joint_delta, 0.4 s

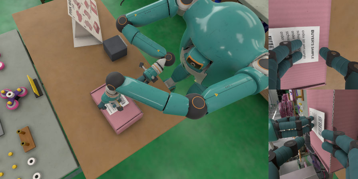R joints 83 42 -82 135 -4 -104 -83, 489 -44 927, 93 9 -35, -35 -3 -94, 28, tips 0 -23 145, 12 22 147, -12 22 147. L joints 108 22 -73 55 -101 82 56, 631 -37 904, 21 -3 -98, 98 0 21, 29, tips 0 19 145, 12 -27 149, -12 -27 149. Torso joints 430. Base. Camera 695 228 1678, -26 -32 -91, -85 53 5

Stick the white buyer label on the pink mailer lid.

R494483424505335452512501t500500500i500501500m500501500 L518484516440552569487495t500501500i500507497m500507498 B500500500
